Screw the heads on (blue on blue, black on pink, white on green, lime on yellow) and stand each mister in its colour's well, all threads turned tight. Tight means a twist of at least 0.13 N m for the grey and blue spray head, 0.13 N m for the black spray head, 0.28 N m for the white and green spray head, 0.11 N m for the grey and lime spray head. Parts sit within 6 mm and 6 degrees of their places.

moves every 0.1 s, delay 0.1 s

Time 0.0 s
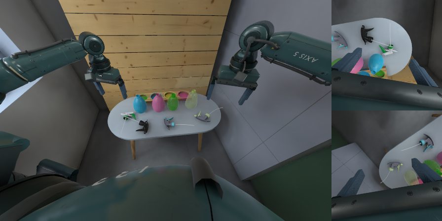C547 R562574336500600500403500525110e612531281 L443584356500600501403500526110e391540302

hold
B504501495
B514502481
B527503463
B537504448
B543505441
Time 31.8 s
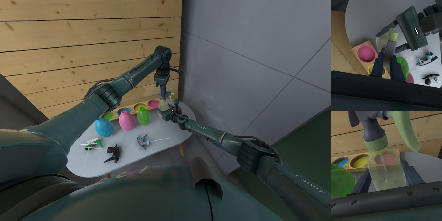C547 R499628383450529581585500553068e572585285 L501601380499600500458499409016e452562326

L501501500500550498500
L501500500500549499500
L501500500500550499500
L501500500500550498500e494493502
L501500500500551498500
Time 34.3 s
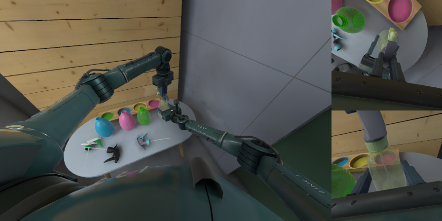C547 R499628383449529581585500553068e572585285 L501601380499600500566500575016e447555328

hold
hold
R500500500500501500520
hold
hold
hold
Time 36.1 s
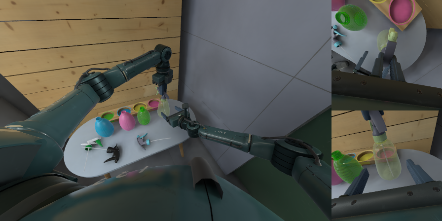C547 R510620366450530581585500552088e597577281 L500598381499600500566500575016e446553328

R506491490 L474487508500509500500
R503496495 L466492511500510500500
L461496512500511500500
L458499512500511500500
L457499513500511500500
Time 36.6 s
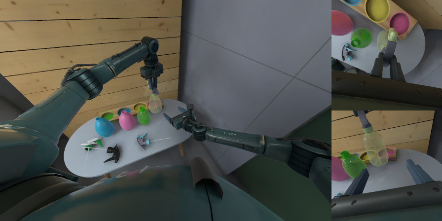C547 R513617362450530581585500552088e600575280 L482593386499600501578500562016e435550327

L460500513500511500500
L462499512500510500500
L466499510500508501500
L474499508500506501500
L484499505
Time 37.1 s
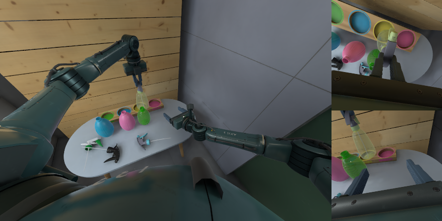C547 R513616362450530581585500552088e600575280 L462593392499600500588501547016e428549326

L490500503500501500500e496496499
hold
hold
hold
L500500500
hold
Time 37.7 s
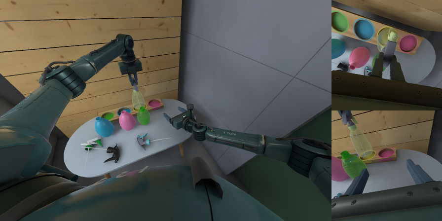C547 R513616362450530581585500552088e600575280 L458592393499600500589501546016e427548325

L500502500
L500505500
L499510500
L499513500
L500513500
L500512500
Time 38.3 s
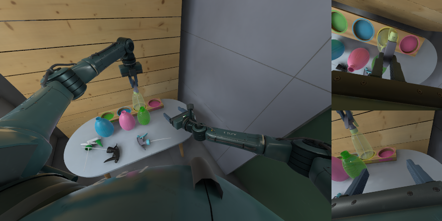C547 R513616362450530581585500552088e600575280 L458597394499600500589501546016e427550325

L500508500
L500504501
L500503501
hold
L500503500
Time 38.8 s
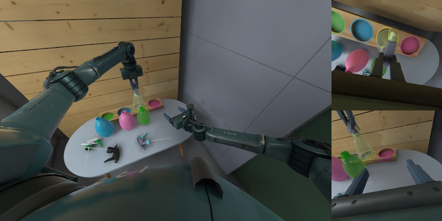C547 R513616362450530581585500552088e600575280 L458600394499600500589501546016e428551325

hold
L500500500500500500500
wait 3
R500493500 L500500500500500500511
R500486500 L500500500500500500522
R500480500 L500495500
R500478500 L500490500501500499500
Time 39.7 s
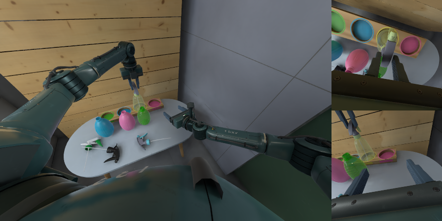C547 R513612362450530581585500552088e602571281 L458600394499600500589501546035e427551325

R500478500 L500483500
R500483500 L500479500500500500500
R500491501 L501481501
L500485501
L500492500
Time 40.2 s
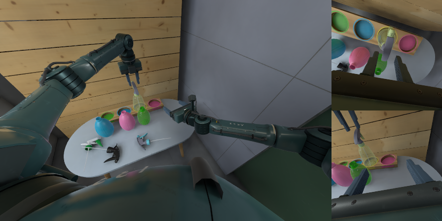C547 R513604362450530581585500552088e603565283 L458590394499600500589500545038e427547326

hold
L500500500
hold
hold
B500500505
B501500513
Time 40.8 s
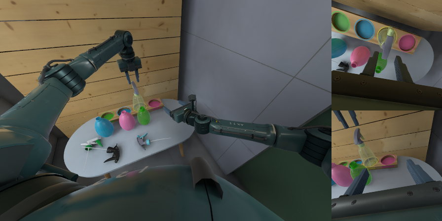C547 R513604362450530581585500552088e603565283 L458589394499600500589500545038e427547326

B501500523
B501500533
B502500542
B503501549
B503501556
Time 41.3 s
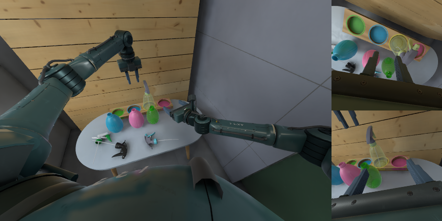C547 R512604362450530581585500552088e603565283 L458589394499600500589500545038e427547326

B503501563
B503500568
B503500573
B503501576
B504501579
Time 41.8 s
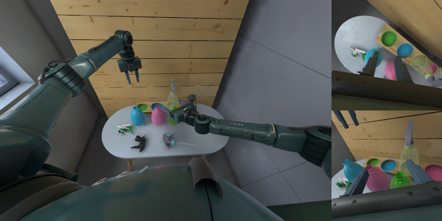C547 R513604362450530581585500552088e603565283 L458589394499600500589500546038e427547326

B504501579
B504501580
B503501579
B503501576
B503500572
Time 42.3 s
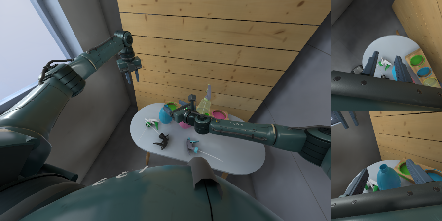C547 R513604362450530581585500552088e603565283 L458589394500600500589500545038e427547326

B503500567
B503501562
B503501557
B502500549
B502500541
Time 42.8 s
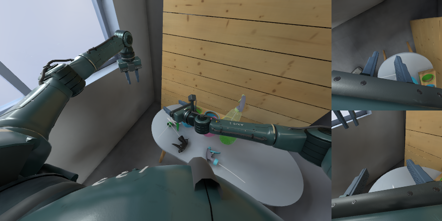C547 R513604362450530581585500552088e603565283 L458589394500600500589500545038e427547326

B502500532
B501500523
B500500514
hold
hold
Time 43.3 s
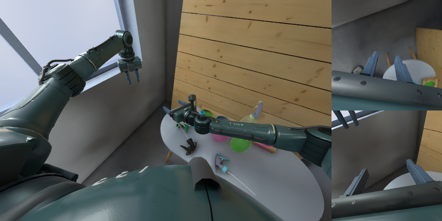C547 R513604362450530581585500552088e603565283 L458589394500600500589500545038e427547326

R501500499499500500495 L501500500500501500540 B500500500
R503502497496502502500 L504501498503503498540
R506504494492504504500 L508501495506506495540
R511507488484508506495 L515502490511512492540
R516509483478512508500 L522502487516518489540
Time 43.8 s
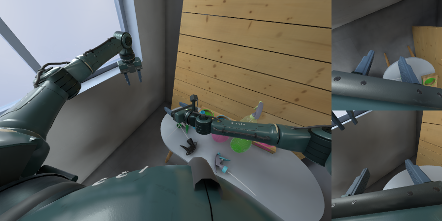C547 R515606359454538580588512545078e605562283 L462590391507599510593490535065e420550322

R521511478473516511495 L527503483521522487536
R524513474470519512500 L531502480525524486500
R524514472469522511495 L533501478529524487500
R525514472470525510500 L534501479531523489500
R526513472471528508495 L534500479532522491500
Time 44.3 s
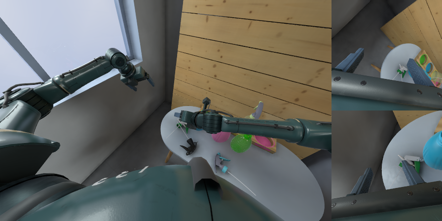C547 R528613345471571564590543494068e611555281 L479591381540580545592465481101e400559307

R525512472473529507500 L533499478533520493500
R524512472476529505495 L531499478534517494500
R524512472477530503500 L530498478534515495500
R524511473479531501495e500499500 L527497480531512496500
R525511472479533499500 L524498481529509497500
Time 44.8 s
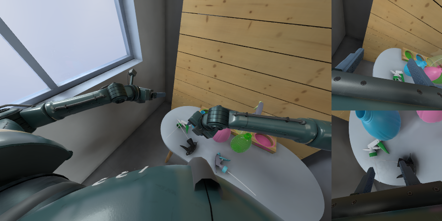C547 R542619329493593537564533430053e613555279 L495590369564539567576484437101e394568296

R526510471480535497497 L518499486523506498500
R526510470482536494500 L511499491515503499500
R526510470484536491500 L505499496508501500500
R525509470486536489500
R525509470488536487500
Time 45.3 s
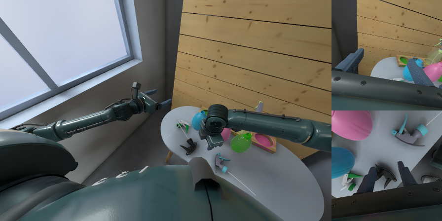C547 R557624313518598500503500400050e612558279 L501590364568520570572500430101e396579291

R525508470489535485500e497506501 L500500500500500500500
R526508470490535483500e497503502
R525508470492533481500e496493506
R521508475494528481500e494488509
R517508479495523483500e493493508
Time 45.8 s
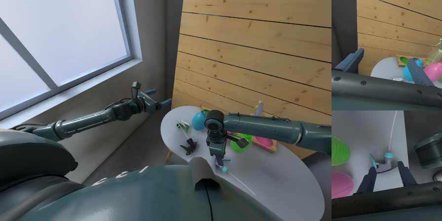C547 R570629297539586466442494419050e610557281 L501589364568520570572500430101e396579291

R512508485497516488500e495497505
R508508491498510493500e496497504
R503505496499505496500
hold
R500500500
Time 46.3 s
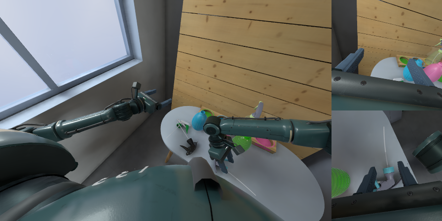C547 R574632292543579456428500430050e608556283 L501590364568520570572500430101e396579291

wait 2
R501506500
R502514499
R501521499500501500500
R501525499
R501520499
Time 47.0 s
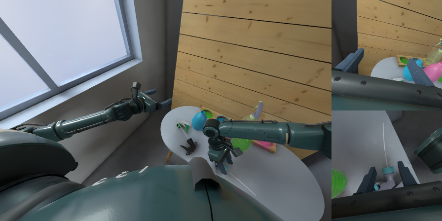C547 R574639292543579456428500431050e607560282 L501590364568520570572500430101e396579291

R500513499
R500506500
hold
R500500501
R500500501500500501460
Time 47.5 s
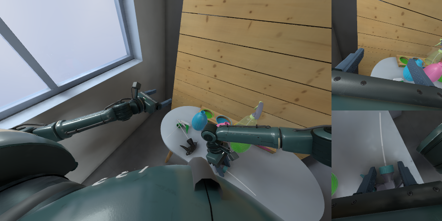C547 R575644292543579456428500431050e606562282 L501590364568520570572500430101e396579291

R500500500500500501460
R500499500500500500460
R500499500500500500463
R500500500
hold
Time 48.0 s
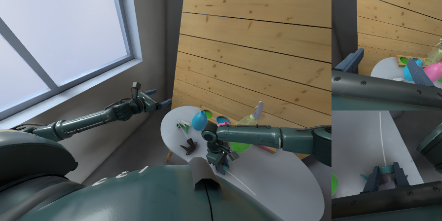C547 R575644292542579456428500431031e606562282 L501590364568520570572500430101e396579291

hold
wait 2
Le498492505
Le497485509
Le497484509
L500500501e497485509
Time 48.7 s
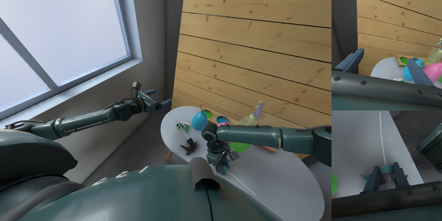C547 R574644292542579456428500431031e606562282 L501590364568520570572500430101e395574294

L500501501e498485509
R500496500 L504503497e502494506
R500492501501500500500 L510506493
R498484507505500501500 L520513488
R496475514510501503500 L529519483
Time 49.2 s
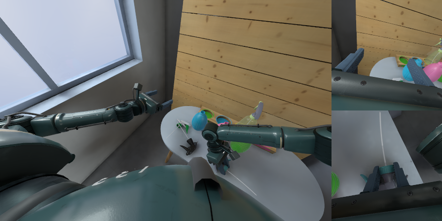C547 R574641292542580457428501431031e608560282 L504592362568520570572500430101e397574297

R494467525517502507500 L536523478
R492462534523503510500e520469490 L541526476
R490458543528504513500e521470486 L544528474
R488457548531504515500 L543528474
R488457550532504517500 L538525476
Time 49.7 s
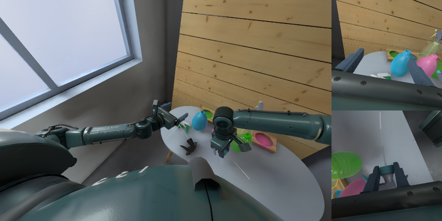C547 R570621310524597493423515438031e619546275 L526605350568520570572500430101e416593297

R487456550532505518500 L533521480
R487454550532505519500 L524515485
R487453550531504521500 L515510490e515512491
R487452549530503522500 L508505496e508508493
R487452548529503523500
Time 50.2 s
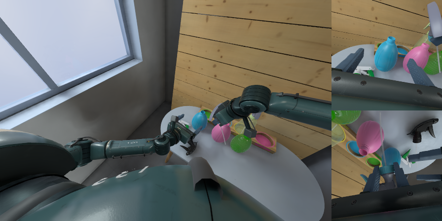C547 R562596338491587549412516455031e627544264 L540614341568520570572500430101e428602292

R489455543526502522500e505508490
R491462536522501519500e503507494 L499500500
R493473526516500514500
R496483517510500509500
R498490509505500505500
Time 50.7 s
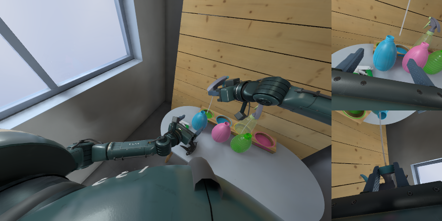C547 R557575357468553578408501461031e628547261 L540614341568520570572500430101e427602292

hold
hold
R500501500500500500500
hold
R500502500 L502502502
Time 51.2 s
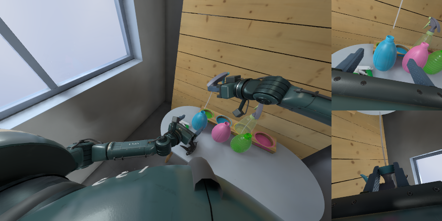C547 R557573358466550580408500461031e628548261 L540614341568520570572500430101e427602292

R500506500 L506507505499500501500
R500511500 L512513509497500503500
R500516500501500501500 L518520515496500504500
R499520500 L523523520496500504500
R498525499 L525521522496500503500
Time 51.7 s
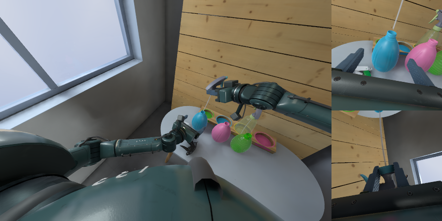C547 R557580358466549580408499461031e628552261 L548622348567527569572500430101e437602296

R497529498 L523515522
R496535498 L520511520499500501500
R496537498 L515507515
R497538499 L509504509
R498531499e495515499 L504502505500500500495
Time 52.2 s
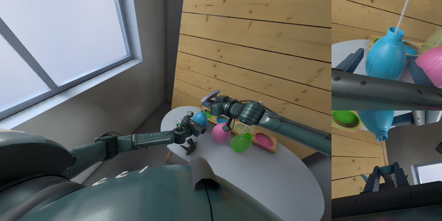C547 R555599358466549580408499461031e625564260 L558628357567529569572500430101e449601300

R499523499 L502501502
R500513499 L500500501500500500495
L500500500
L500500500500500500495
hold
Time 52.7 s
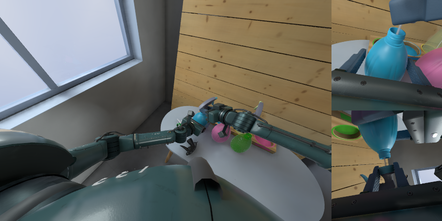C547 R555606357466549580408499461031e624567260 L558628358567529568572500430087e449601300

L500500500500500500495
hold
L500500500500500500495
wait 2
L500500500500500500495
R499502500
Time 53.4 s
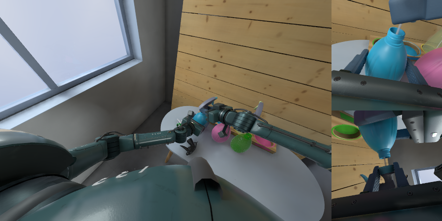C547 R555606357466549580408499461031e624567260 L558628358567529568572500430081e449601300

R498504500 L500500500500500500505
R498505500
R500505500
R500505500 L500500500500500500505
R500505500
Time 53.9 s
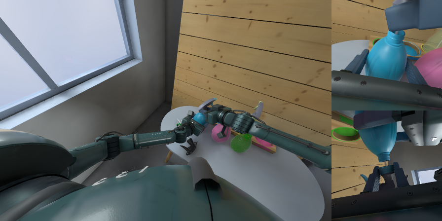C547 R554608357466549580408499461031e624569259 L558628358567529568572500430080e449601300

R500506500
R500506500
R500505500
R500505500
R500505500
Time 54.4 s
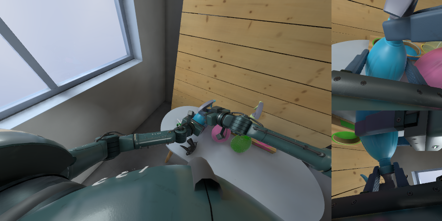C547 R554611357466549580408499461031e623570259 L558628358567529568572500430080e449601300

R500506500
R500506500
R500500500 L500500500
hold
hold
hold
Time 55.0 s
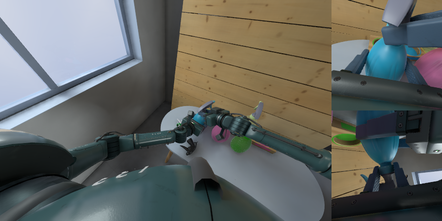C547 R554612357466549580408500461031e623571259 L558628358567529568572500430080e449601300

hold
hold
R500500500500500500519
hold
hold
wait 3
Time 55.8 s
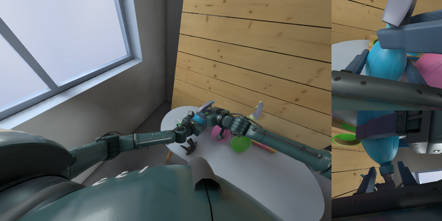C547 R554612357466549580408500461050e622571259 L558628358567529568572500430080e449601300

hold
R501500497
R503500494
R506496488499500499500
R507491482499499498500
R508486480498496493500
R508482481496493487500
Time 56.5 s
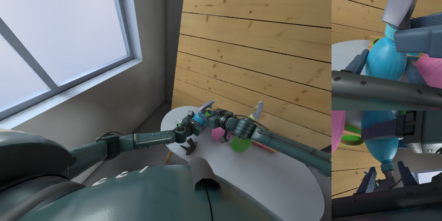C547 R557610351467551579408502460050e627566254 L558628358567529568572500430080e449601300

R506479486494488481500
R503479492492483475500
R502478497490479472500
R500479498489477472500
R500481500488475473500
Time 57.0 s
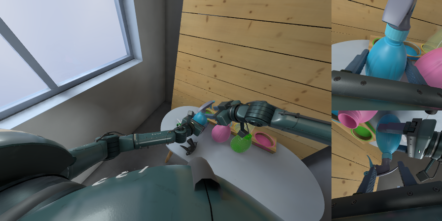C547 R559598346473574562431530434050e628542263 L558628358567529568572500430080e449601300

R499484502487473475500
R497487505487471477500
R495491508486470478500
R494496512485469481500
R493500515484469484500
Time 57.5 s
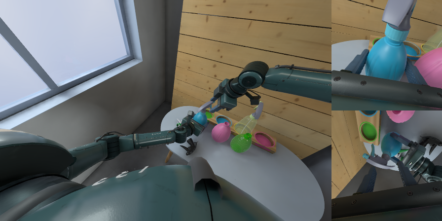C547 R558591348487595529490528405050e614530280 L558628358567529568572500430080e449601300

R493503515485472487500
R494503514487475490500
R497502510490482493500
R498502506494488496500
R499502503497494498500
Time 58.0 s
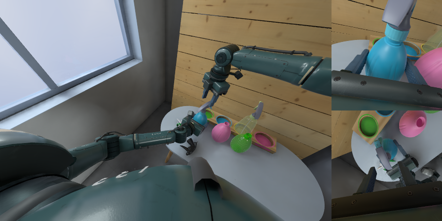C547 R555592355499600502537502407050e596531292 L558628358567529568572500430080e449601300

hold
hold
R501505501501500500496
R502511501
R502517500
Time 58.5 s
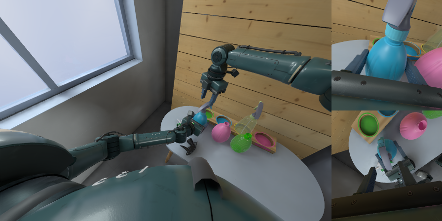C547 R555594356500600501540500409046e595532293 L558628358567529568572500430080e449601300

R501519500e499507502
R500517500e498505502
R500512501500500500460
R500507500500500500460
R500502500500500500462
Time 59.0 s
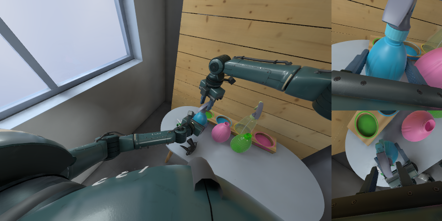C547 R555602356500600500540500409033e594535293 L558628358567529568572500430080e449601300

R500500500
hold
hold
R500500500500504500500
R500500500500524500500
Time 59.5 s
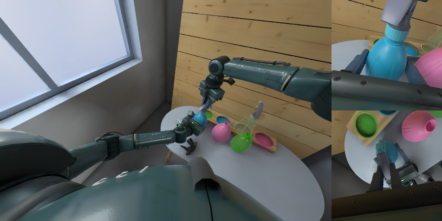C547 R555602356500600500540500408016e594536293 L558628358567529568572500430080e449601300

R500500500500545500500
R500500500500553500500e499496500
R500500500500555500500
R500500501500557500500e498495500
R500500501501557500500
